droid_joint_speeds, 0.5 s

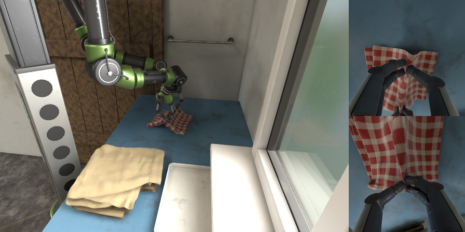R joints 2 -8 90 28 -101 56, 373 -194 64, 6 -9 -99, 53 -84 11, 0, tips 0 -11 143, 12 4 144, -12 3 145. L joints -35 14 61 30 -35 139, 502 -113 65, 6 -9 -99, 53 -84 11, 0, tips 0 6 145, 12 -9 146, -12 -9 146. Torso joints 776. Base. Camera -217 -929 597, 58 66 -48, 76 -65 2

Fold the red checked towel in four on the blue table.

[-0.14, -0.11, 0.30, -0.14, 0.02, 0.17, 1.00, 0.000, 0.000, 0.000, 0.000, 0.000, 0.000, 0.000, 0.000, 0.000, 0.05, -0.17, 0.32, 0.22, 0.01, -0.16, 1.00, 0.000, 0.000, 0.000, 0.000, 0.000, 0.000, 0.000, 0.000, 0.000, 0.000, 0.000, 0.000, 0.000]
